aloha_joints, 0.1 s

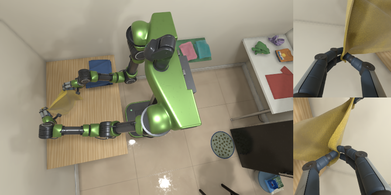R joints -6 4 121 -2 -96 4, 634 -174 412, 94 3 -34, 34 1 94, 0, tips 0 -19 142, 12 -5 144, -12 -3 145. L joints -8 39 71 25 -92 -52, 757 -26 429, 40 -85 -34, -15 31 -94, 0, tips 0 9 144, 12 -2 146, -12 -3 146. Torso joints 818. Base. Camera 205 300 1524, -13 -27 -95, -98 18 9
[-0.132, 0.681, 1.240, 0.434, -1.614, -0.908, 0.00, 0.000, 0.009, 0.144, 0.012, -0.002, 0.146, -0.012, -0.003, 0.146, -0.110, 0.076, 2.114, -0.036, -1.668, 0.062, 0.00, 0.000, -0.019, 0.142, 0.012, -0.005, 0.144, -0.012, -0.003, 0.145, 0.818, 0.000, 0.000, 0.000]

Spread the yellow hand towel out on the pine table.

[-0.132, 0.681, 1.239, 0.434, -1.615, -0.910, 0.00, 0.000, -0.021, 0.126, 0.012, 0.023, 0.131, -0.012, 0.021, 0.132, -0.109, 0.076, 2.115, -0.036, -1.668, 0.063, 0.00, 0.000, 0.006, 0.130, 0.012, -0.023, 0.132, -0.012, -0.022, 0.132, 0.818, 0.000, 0.000, 0.000]
